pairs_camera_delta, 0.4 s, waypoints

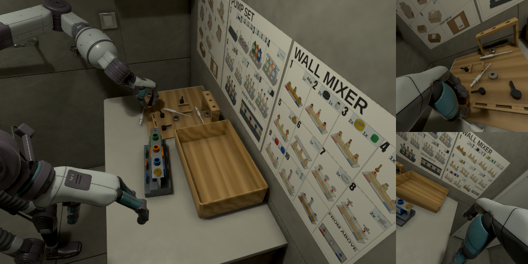R -195 177 533, -2 72 69, 99 -7 10, 119, tips 21 -14 152, 30 130 154, 6 130 154. L -244 -143 1242, -1 72 69, -67 51 -55, 18, tips 21 -38 153, 34 -76 155, 8 -75 154. Camera 1711, 2 -72 -69

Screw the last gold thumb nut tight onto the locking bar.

R: position x=+0 y=+1 z=+0 thumb thumb_x=+0 thumb_y=+0 thumb_z=+0 index index_x=+0 index_y=+0 index_z=+0 middle middle_x=+0 middle_y=+0 middle_z=+0 | L: position x=+22 y=+24 z=-91 rotation rx=-0.6 ry=+9.2 rz=+9.2 grip=-15 thumb thumb_x=+2 thumb_y=-13 thumb_z=-3 index index_x=-2 index_y=+8 index_z=-2 middle middle_x=+0 middle_y=+4 middle_z=-1
